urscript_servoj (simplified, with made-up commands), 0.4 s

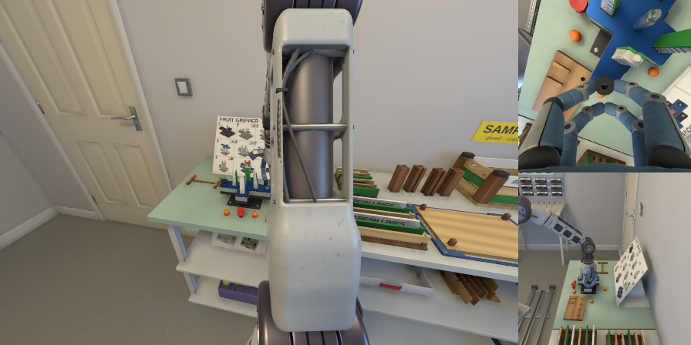R joints 51 22 109 0 49 -19, 628 -395 106, 0 -1 -100, 85 -53 0, 20, tips 18 -17 146, 18 19 146, -18 5 142, -18 -6 142. Torso joints 315. Base. Head -52 31. Camera 295 119 511, 52 -68 -51, -79 -61 0
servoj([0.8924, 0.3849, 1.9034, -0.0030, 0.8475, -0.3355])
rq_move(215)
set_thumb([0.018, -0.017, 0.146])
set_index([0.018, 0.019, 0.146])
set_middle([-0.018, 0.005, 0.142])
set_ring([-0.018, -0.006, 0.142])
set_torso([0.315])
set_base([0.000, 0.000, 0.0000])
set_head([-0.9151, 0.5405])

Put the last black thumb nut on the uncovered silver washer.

servoj([0.8930, 0.3917, 1.9057, 0.0014, 0.8404, -0.3380])
rq_move(245)
set_thumb([0.019, -0.002, 0.140])
set_index([0.018, -0.003, 0.137])
set_middle([-0.018, -0.004, 0.137])
set_ring([-0.018, 0.003, 0.138])
set_base([0.000, 0.000, -0.0002])
